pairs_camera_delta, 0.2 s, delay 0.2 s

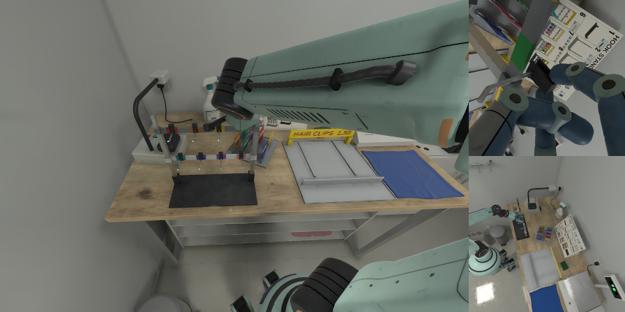R 25 -117 527, 7 -5 100, 5 -100 -6, 24, tips 0 29 102, 11 6 147, -17 7 149. Base. Camera 626, 0 -71 -71

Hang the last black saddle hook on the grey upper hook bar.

position x=-4 y=+10 z=+10 rotation rx=+1.2 ry=+2.7 rz=-0.3 grip=-15 index index_x=-6 index_y=-1 index_z=-2 middle middle_x=+7 middle_y=-1 middle_z=-2 | base forward=+0 left=+0 turn_left=+0.0
